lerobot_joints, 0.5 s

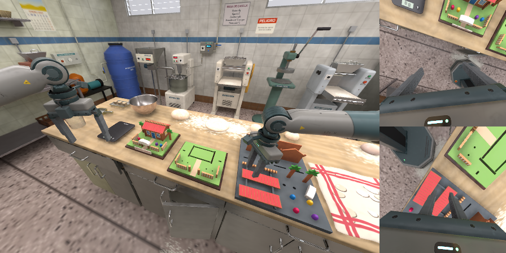R joints 105 62 -106 130 -87 84 -26, 461 -311 119, 0 0 -100, 100 4 0, 40. L joints 105 57 -87 102 -79 103 -133, 575 365 252, 0 0 -100, 0 -100 0, 128. Torso joints 750. Base. Camera 143 -8 593, 81 -7 -58, -9 -100 0
{"right_j1.pos": 104.7, "right_j2.pos": 62.4, "right_j3.pos": -105.7, "right_j4.pos": 129.7, "right_j5.pos": -86.8, "right_j6.pos": 83.6, "right_j7.pos": -26.1, "right_grip.pos": 31, "left_j1.pos": 104.6, "left_j2.pos": 56.9, "left_j3.pos": -87.5, "left_j4.pos": 102.1, "left_j5.pos": -79.0, "left_j6.pos": 102.6, "left_j7.pos": -133.5, "left_grip.pos": 100, "t1.pos": 750.5, "forward.pos": 0.0, "left.pos": 0.0, "turn_left.pos": 0.0}

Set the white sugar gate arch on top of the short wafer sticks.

{"right_j1.pos": 103.0, "right_j2.pos": 82.3, "right_j3.pos": -105.2, "right_j4.pos": 127.5, "right_j5.pos": -90.2, "right_j6.pos": 87.4, "right_j7.pos": -65.5, "right_grip.pos": 31, "left_j1.pos": 104.6, "left_j2.pos": 56.8, "left_j3.pos": -87.5, "left_j4.pos": 102.0, "left_j5.pos": -79.0, "left_j6.pos": 102.7, "left_j7.pos": -133.5, "left_grip.pos": 100, "t1.pos": 750.5, "forward.pos": -0.1, "left.pos": 0.0, "turn_left.pos": 0.0}
